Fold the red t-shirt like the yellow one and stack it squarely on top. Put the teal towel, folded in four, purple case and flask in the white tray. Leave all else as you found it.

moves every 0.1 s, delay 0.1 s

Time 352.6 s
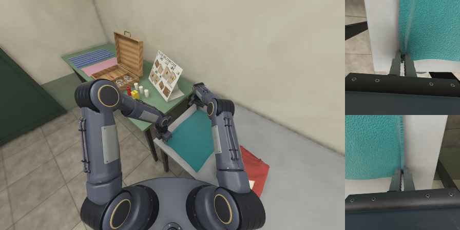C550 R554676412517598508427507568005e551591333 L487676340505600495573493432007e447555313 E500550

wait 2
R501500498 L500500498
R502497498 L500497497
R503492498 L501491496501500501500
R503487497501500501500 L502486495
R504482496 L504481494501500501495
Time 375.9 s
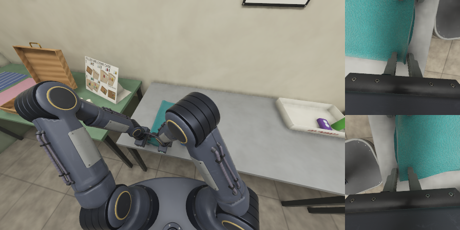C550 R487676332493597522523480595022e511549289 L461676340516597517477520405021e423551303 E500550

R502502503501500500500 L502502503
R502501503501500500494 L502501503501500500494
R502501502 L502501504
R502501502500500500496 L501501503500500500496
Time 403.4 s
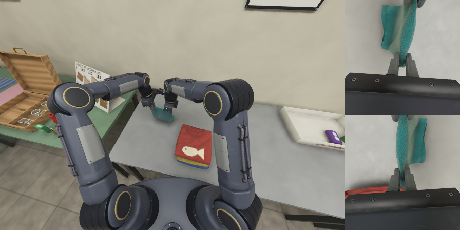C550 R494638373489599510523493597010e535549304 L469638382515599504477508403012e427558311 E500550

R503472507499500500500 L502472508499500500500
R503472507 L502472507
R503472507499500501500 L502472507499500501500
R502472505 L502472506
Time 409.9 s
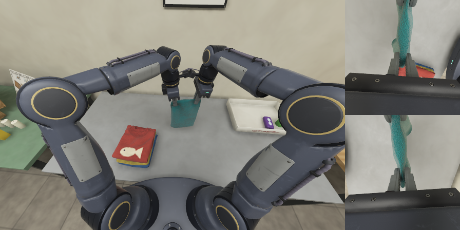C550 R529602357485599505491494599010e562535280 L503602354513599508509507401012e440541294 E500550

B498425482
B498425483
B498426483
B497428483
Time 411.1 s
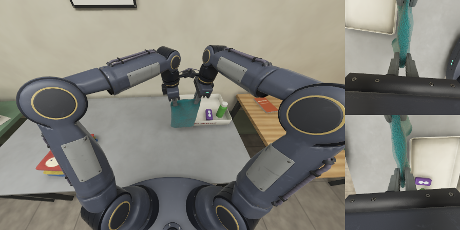C550 R529602357485599505491494599010e562535280 L503602354513599508509507401012e439541294 E500550

B499468492
B499474494
B500481496
B500487497
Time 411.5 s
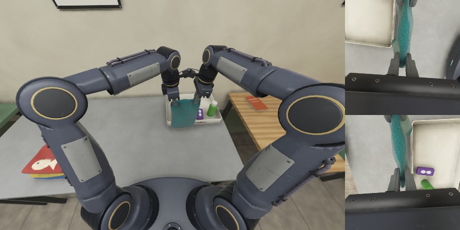C550 R529602357485599505491494599010e562535280 L503602354513599508509507401012e439541294 E500550

B500493498
hold
hold
hold
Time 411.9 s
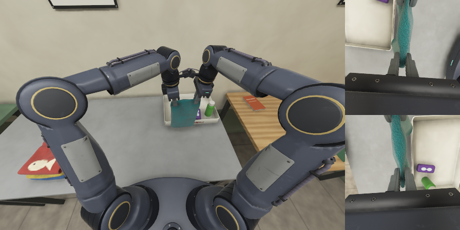C550 R529602357485599505490494599010e562535280 L503602354513599508510507401012e440541294 E500550

hold
hold
hold
hold
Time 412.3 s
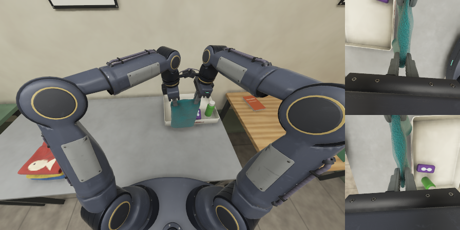C550 R529602357485599505491494599010e562535280 L503602354513599508510507401012e440541294 E500550

hold
hold
hold
hold
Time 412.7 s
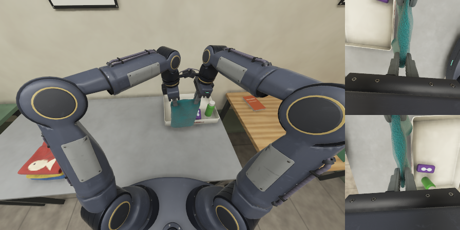C550 R529602357485599505490494599010e562535280 L503602354513599508510507401012e440541294 E500550

hold
hold
hold
hold
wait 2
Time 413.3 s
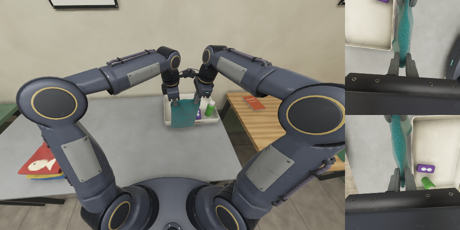C550 R529602357485599505490494599010e562535280 L503602354513599508510507401012e440541294 E500550

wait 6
R500502499 L500502499
R501506499 L501506499
R502512500501501500500 L501511500
R502516501 L502516501501501500500
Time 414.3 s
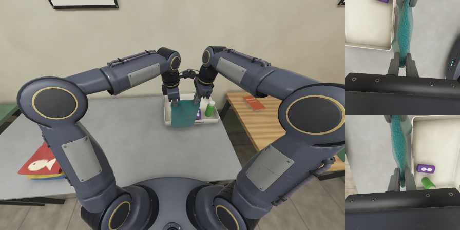C550 R529604357485599505491494599010e563535280 L504604354513599508509507401012e440541295 E500550

R502520503501501500500 L502520503
R502522504501501500500 L502522505501501500500
R502522506502501500500 L501522507501501500500
R501520508 L500520509
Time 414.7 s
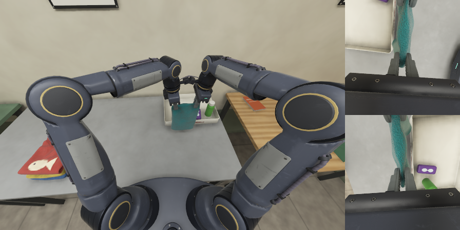C550 R530613359485599506492493599010e562536283 L505613356513599509508508401012e441543298 E500550

R499519511502501500500 L499518512502501500500
R498517515503501500500 L498518516503501500500
R499515519503500500500 L498515519503500500500
R498512521503500500500 L498512520503500500500
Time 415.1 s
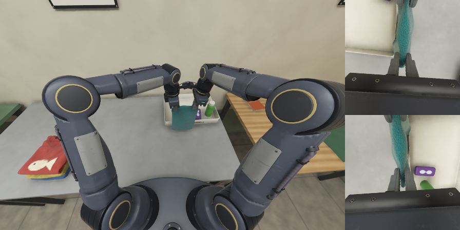C550 R530621364485598509493489599010e560539289 L504621362513598512507511401012e443546302 E500550

R498509522503500500500 L498509522
R498506523503500500500 L497507523503500500500
R498505525503500500500 L497505525503500500500
R498505525503500500500 L497504525503500500500
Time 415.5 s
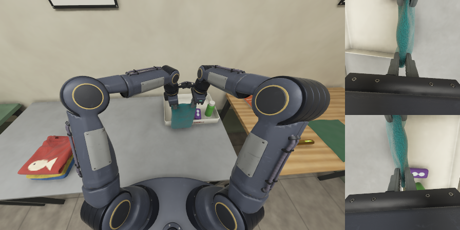C550 R529625374485598513492486599010e557542296 L504625372513598515508514401012e445550307 E500550

R498505524503500500500 L498505524503500501500
R498506523503500501500 L498506523503500501500
R498508523504501501500 L498507523504500500500
R498509523504501500500 L498509523504500500500
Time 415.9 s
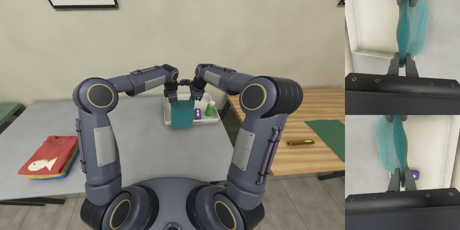C550 R528628385485598516492483598010e555547303 L503628382512598518508517402012e447555313 E500550

R497510522503500500500 L498510522503500500500
R498511522503500500500 L497511521503500500500
R498512521504500500500 L497512520504500500500
R498513519504500500500 L498513520504500500500
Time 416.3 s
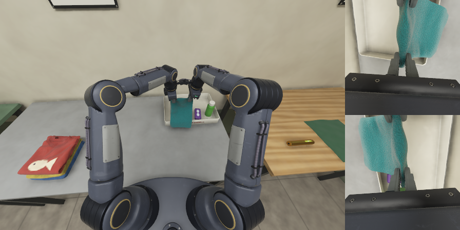C550 R528633394485597520493479597009e553553310 L502633392512597522508521403012e449560317 E500550

R499514519504500500500 L498514520504500500500
R499514519504500501500 L499515519504500500500
R498515518504500501500e493515514 L499515518504500501500
R498516518504500500500 L498515518503500501500
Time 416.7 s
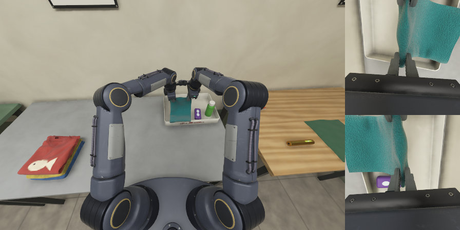C550 R527639403484596524493474596009e551559316 L501639401512596527508526404012e452566322 E500550

R498516518504500500500 L497515518503500500500
R498516518504500500500 L498516517504500500500
R499516517503500500500 L498517517504500500500
R499516517503500500500 L499516517503500500500
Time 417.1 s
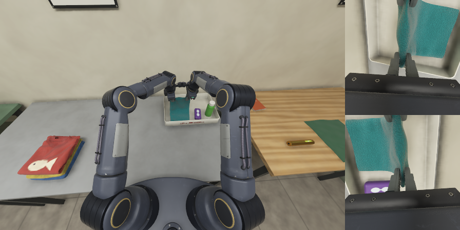C550 R526646411484594529493470595009e550566321 L501646409511594531508530405012e454573326 E500550

R498516517504500500500 L498516518503500500500
R499516518504500500500 L498516517504501500500
R499516518504500500500 L498516517504500500500
R498515518504500501500 L498515518504500501500
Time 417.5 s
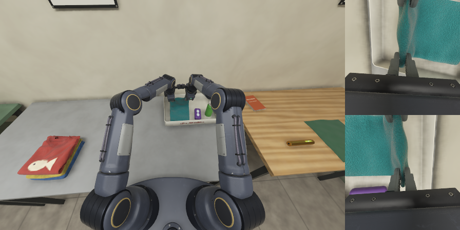C550 R526653419484593533492466594009e548575326 L500653416512593535507534406012e456580329 E500550

R498513516 L498514517504500501500
R499511514503500500500 L498511514
R499508509503500500500 L499507509502500500500
R499504505 L499504505502500500500
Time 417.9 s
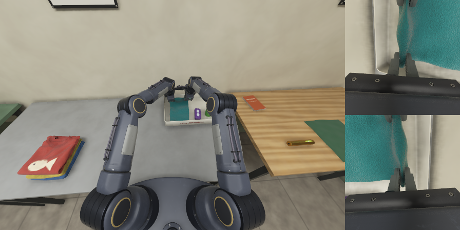C550 R525659425483592536492462592009e547582330 L499659423511592538507538408012e459588332 E500550

hold
R500499500
hold
hold
hold
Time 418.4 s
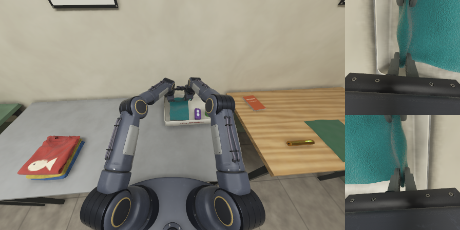C550 R525660427483591537493461592009e547583330 L499660424511591539507539408012e459588332 E500550

R500499499501500500500
hold
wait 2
R500497499 L499496499
R500494499 L499493499501500500500
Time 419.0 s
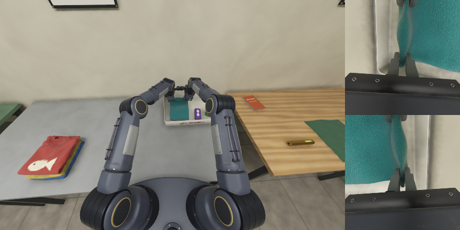C550 R525660427483591537493461592009e547583330 L499660424511591539507539408012e459588332 E500550

R500488499501500500500 L499489499
R500484499 L499485499501500500500
R500480499502500500500 L500480499502500500500
R500478500 L500477499
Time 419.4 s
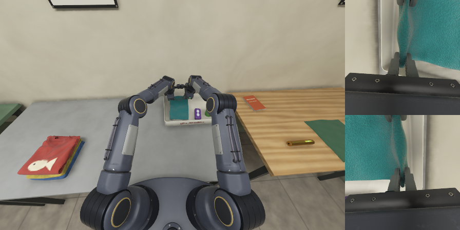C550 R525654427483591538493460591009e548580329 L499654424511591541507540409012e459585331 E500550

R500475500502500500500 L499475499502500500500
R500475499502500500500 L499475500502500500500
R500475499502501500500 L500475499502500500500
R500475499502501500500 L500475499502500500500
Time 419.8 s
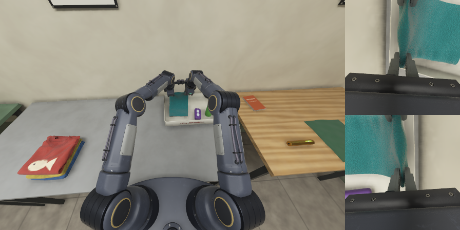C550 R525644427483590541493458590009e548575327 L499644425511590543507542410012e459580329 E500550

R500476499502500500500 L499475499502500500500
R500476499502500500500 L499476499502500500500
R500475499502500500500 L500475499502500501500
R500475499502500500500 L500475499502500501500
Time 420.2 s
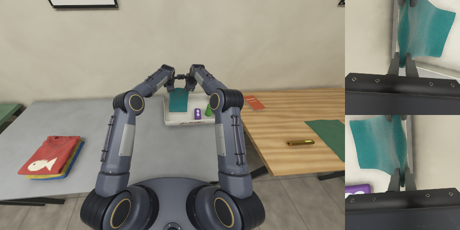C550 R525634427483589543494456589009e548571325 L499634425511589545507545411012e459577327 E500550

R500475499502500500500 L500476498502500500500
R500476498 L499476498502500500500
R500479498502500500500 L499479497
R500482498 L499482497501500500500
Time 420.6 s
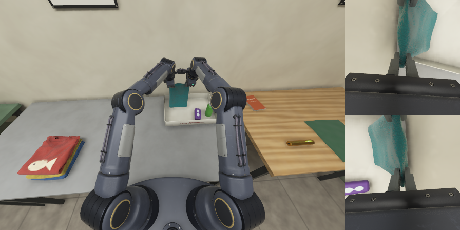C550 R525624427483588545494454588009e548568323 L499624424510588547507546412012e459573326 E500550

R500487498 L500487498501500500500
R500492498 L500491499
R500496499
hold
